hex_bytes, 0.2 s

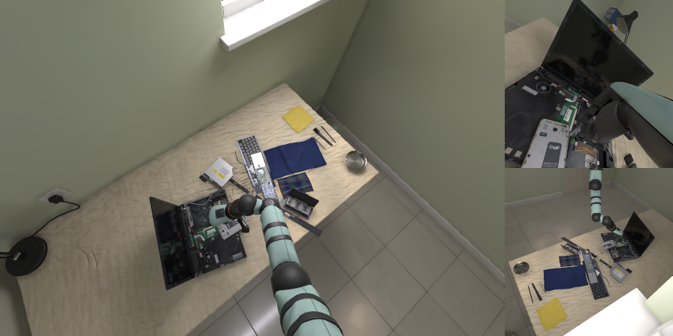R -144 901 112, -10 100 2, -97 -9 -21, 0, tips 15 38 124, 21 53 126, 5 50 124, -12 43 55, -28 40 51. Base. Camera 1777, 0 93 38, 100 0 0

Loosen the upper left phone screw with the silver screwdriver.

8258148018327D250DFFF800800800800800800800800800800800800800800800800800800
